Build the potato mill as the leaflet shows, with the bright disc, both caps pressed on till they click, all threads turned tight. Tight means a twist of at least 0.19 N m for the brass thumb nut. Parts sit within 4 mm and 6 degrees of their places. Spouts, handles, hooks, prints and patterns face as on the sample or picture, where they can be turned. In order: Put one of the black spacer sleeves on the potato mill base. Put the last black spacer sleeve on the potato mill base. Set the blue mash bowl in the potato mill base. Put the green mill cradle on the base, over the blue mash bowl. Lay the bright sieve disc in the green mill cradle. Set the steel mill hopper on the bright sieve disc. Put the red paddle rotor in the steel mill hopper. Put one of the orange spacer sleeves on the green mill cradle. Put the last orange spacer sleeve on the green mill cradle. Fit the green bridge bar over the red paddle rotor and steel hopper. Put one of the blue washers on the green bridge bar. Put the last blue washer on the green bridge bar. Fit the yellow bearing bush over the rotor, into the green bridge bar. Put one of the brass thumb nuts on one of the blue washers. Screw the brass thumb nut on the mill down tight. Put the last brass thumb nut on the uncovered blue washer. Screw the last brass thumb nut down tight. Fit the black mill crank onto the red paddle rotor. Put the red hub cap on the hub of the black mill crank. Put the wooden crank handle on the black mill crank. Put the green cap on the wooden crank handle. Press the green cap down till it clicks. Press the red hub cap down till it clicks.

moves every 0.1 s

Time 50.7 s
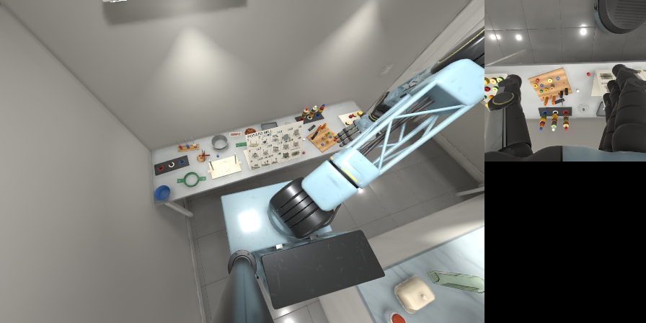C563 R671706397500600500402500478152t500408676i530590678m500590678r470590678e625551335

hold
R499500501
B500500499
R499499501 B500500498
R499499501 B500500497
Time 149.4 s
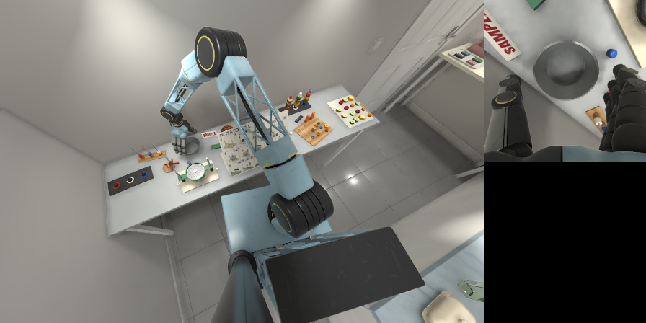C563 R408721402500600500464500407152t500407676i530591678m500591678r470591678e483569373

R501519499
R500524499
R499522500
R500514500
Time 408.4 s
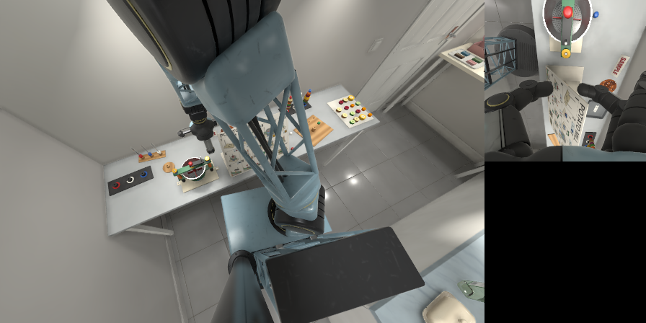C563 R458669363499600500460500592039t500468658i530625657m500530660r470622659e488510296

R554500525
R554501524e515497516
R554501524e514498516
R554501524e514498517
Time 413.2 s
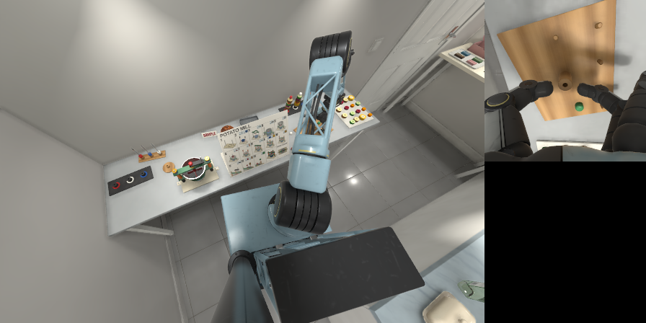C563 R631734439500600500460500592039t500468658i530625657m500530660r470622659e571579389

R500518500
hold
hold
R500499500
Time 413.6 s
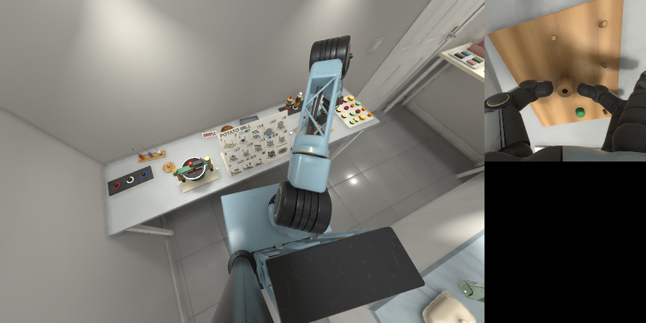C563 R631737440500600500460500592039t500468658i530625657m500530660r470622659e572582390

hold
Rt500504500m500499500r500502498
Rt500507500m500495500
Rt500510500m500492500
Rt500510500m500489500r500503497
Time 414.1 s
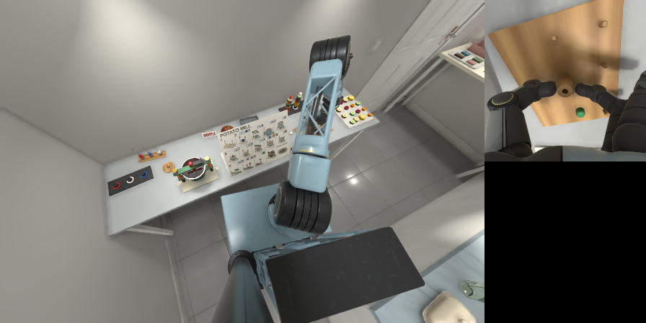C563 R631737440500600500460500592027t500475658i530625657m500525660r470621660e572582390

Rt500499500m500499500r500503497
Rt500499499i500498502m500497498r500501499
Rt500501498i500494505m500494496r500497502
Rt500505497i500491508m500491496r500494505
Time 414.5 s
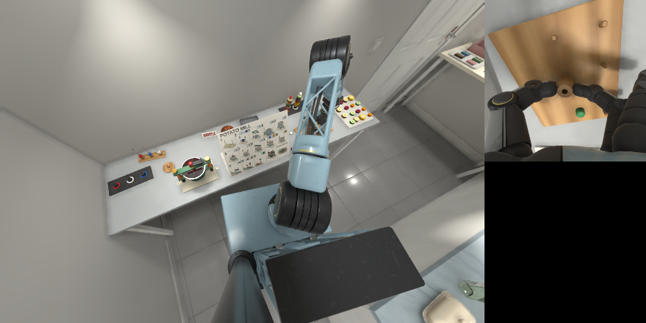C563 R631737440500600500460500592023t500475657i530623659m500522659r470619662e572582390

R500498500i500491507r500493506
R500490500t500506498i500492506m500493498r500495504
R500480500i500492506r500495503
R499465500t500505499i500492505e491476493
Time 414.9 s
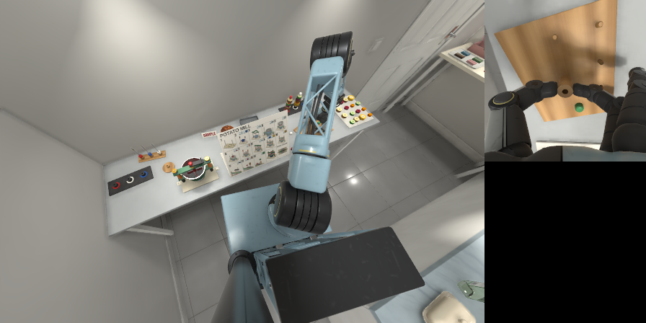C563 R631734440500600500460500592021t500477657i530613667m500521659r470611668e571579389

R499453499i500492505m500492497r500496502e488468490
R500443501500500501500t500505499i500495503m500491497r500494504e487464487
R500440499t500505498i500494503r500493504
R498440499499500501500
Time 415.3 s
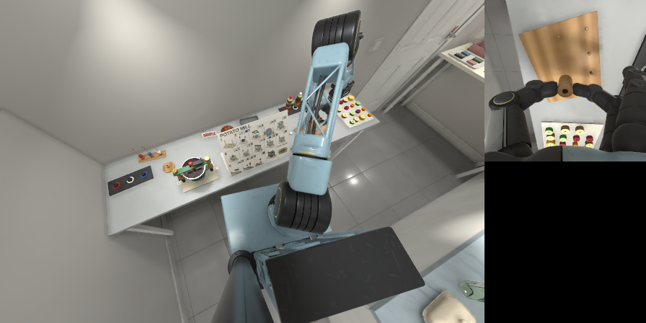C563 R631710439499600501460499592020t500477657i530603672m500521659r470603673e567565384

R493440498
R486442494i500495502m500491496r500497501e480462481
R479445490499500501500i500495502r500497501e476462479
R470450487i500495502r500496501e472462477
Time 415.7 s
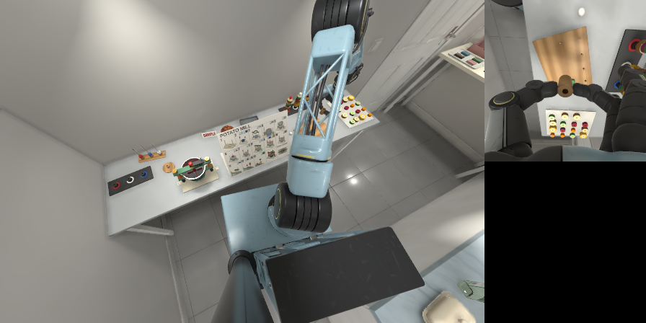C563 R625687437499600500460499591020t500477657i530597675m500521659r470599675e559549376

R462457484i500496502r500496502e470463475
R455467480499500501500e468465474
R450476477
R447484476
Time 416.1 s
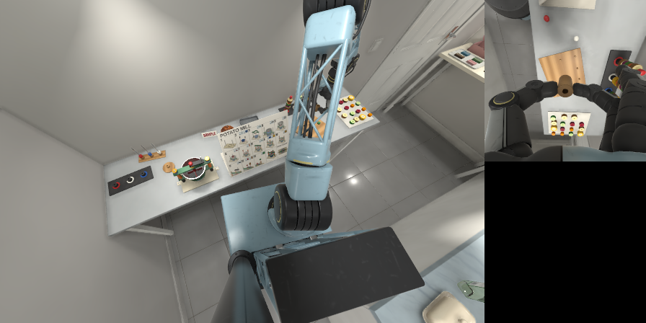C563 R607675428498600500460499592020t500477657i530594677m500521659r470596676e547534365

R445490476
R444493476498500501500
R444495476e471481476
R444495475e471482475
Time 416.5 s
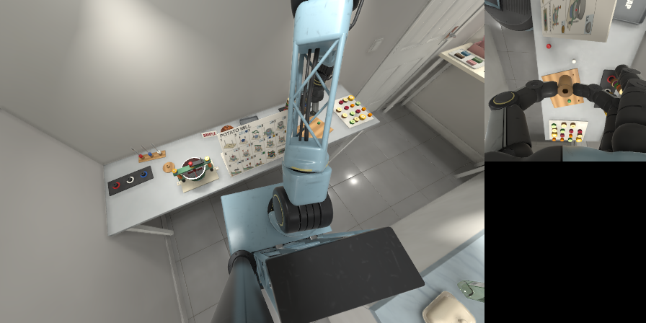C563 R587672420498600499460500592020t500477657i530594677m500521659r470595676e535525354

R444495475499500501500e473482473
R445494475e476482472
R445495476e478484471
R445495475499500501500e479485471
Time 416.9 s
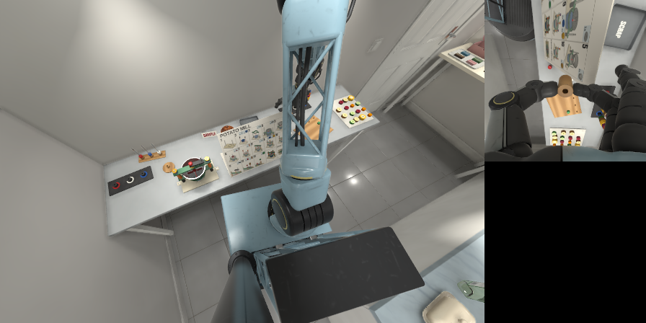C563 R565670410497600499460500592020t500477657i530594677m500521659r470595676e525517343

R445494475e481486470
R445494475499500501500e483486470
R445495475e484488471
R445495476499500501500e485489471
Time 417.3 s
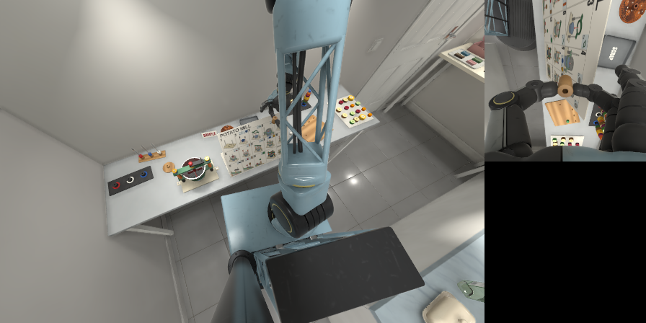C563 R539668399496600498460500592020t500477657i530594677m500521659r470595676e517512330

R445494476e486490471
R445494475e488491472
R445495475499500502500e489492473
R445495476
